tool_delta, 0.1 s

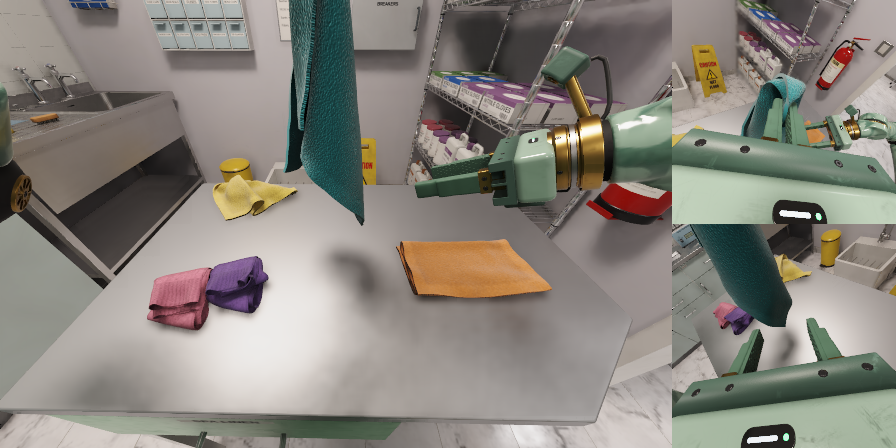R 138 155 282, -73 47 50, 59 6 80, 59. L -42 -64 307, 67 32 67, 72 -8 -69, 7. Base. Head 0 40. Camera 1220, 0 64 77, 100 0 0

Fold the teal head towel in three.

R515486497505517493502 L500500500500500500499 B500500500
